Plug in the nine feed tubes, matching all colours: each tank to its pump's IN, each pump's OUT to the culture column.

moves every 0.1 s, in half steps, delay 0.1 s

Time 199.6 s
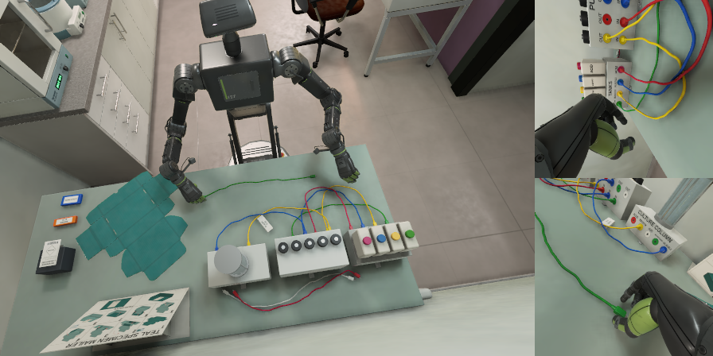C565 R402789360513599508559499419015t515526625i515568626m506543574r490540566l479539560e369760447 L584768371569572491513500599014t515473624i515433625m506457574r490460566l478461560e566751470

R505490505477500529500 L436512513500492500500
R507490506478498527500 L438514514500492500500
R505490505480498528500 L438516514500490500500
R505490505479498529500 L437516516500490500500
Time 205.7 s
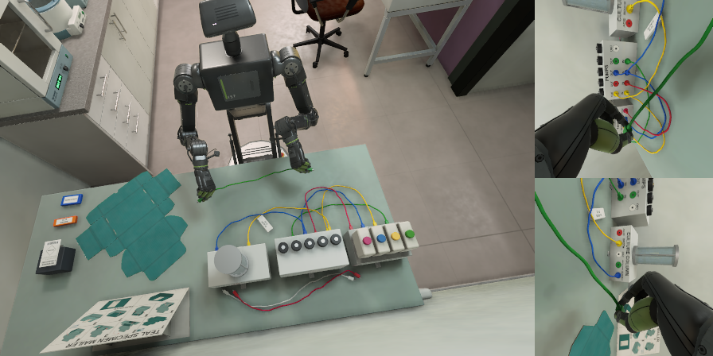C565 R414756346451572451570500429002t515535624i516557626m506545563r490543556l478542551e384764434 L531754377568572484523499597001t515464624i516441626m507455563r490457556l478458551e539764455

R535462470500474500500t503517494i503482493 L462440429500534500500t502482493i503519492
R537468473500476500500t503520493i503480492 L459446424499532502500t502480492i503521491
R535472472500476500500t502513496i502486495 L460450422499530502500t503477491i503523490
R533478470498476499500 L460456420500532500500t504474489i505525489
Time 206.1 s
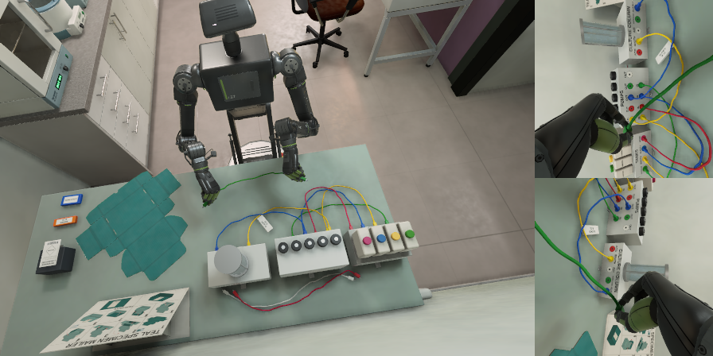C565 R423748338461572443583501444001t515535624i516557626m506545563r490543556l478542551e386759422 L522741360561572467548499588000t515464624i516441626m507455563r490457556l478458551e537758436

R533484470498474499500 L463464419500534500500t504473488i505526488
R531496469501472498500 L466476422499536502500
R528510466501472498500 L472492428499538502500
R522526465500472500500t502516495i502484494 L480512438499538502500
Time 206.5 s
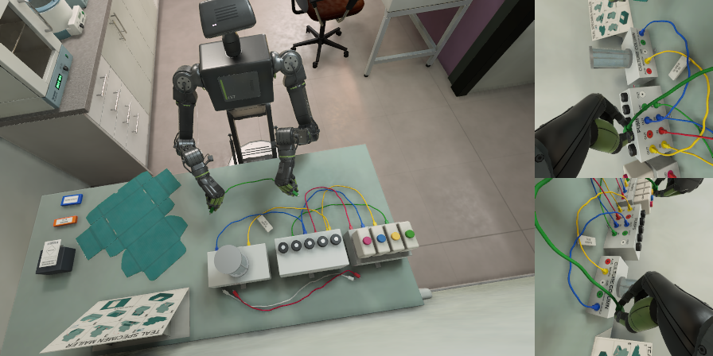C565 R431745329475572435593500464002t515535624i516557626m507545563r490543556l478542551e386755415 L512733339549572451571499570000t515463624i516441626m507455563r490457556l478458551e535750422

R518540466500470500500t503519493i503481492 L487532451499536502500
R512556464500470500500t503521492i503478491 L496554462498538499500
R506572462498472499500t503524491i504476490 L502572469498538499500
R504580464498472499500t504526489i502473487e499498498 L507584475500538500500
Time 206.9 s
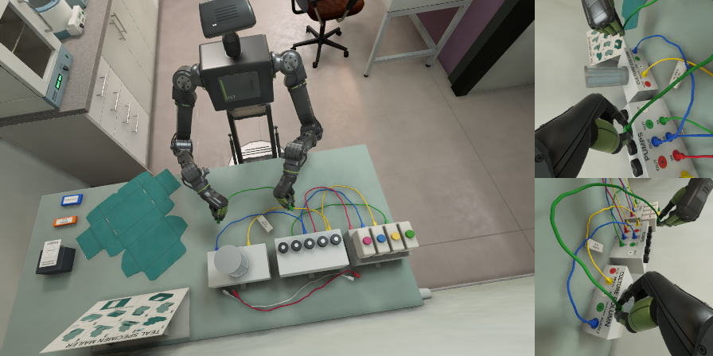C565 R435754322488572432599501483001t515535624i519557626m506545563r490543556l478542551e383753413 L508740329535572440587499550000t515463624i516441626m507455563r490457556l478458551e539748421

R502584463500472500500t506527489i499473486e505494489 L508588477502538501500
R503578461500472500500t509526488e510488478 L508582477499534502500
R503572461500476500500t509526489i504473487 L509576476499532502500
R505556460498482499500 L507560469500524500500t503481493i503520492
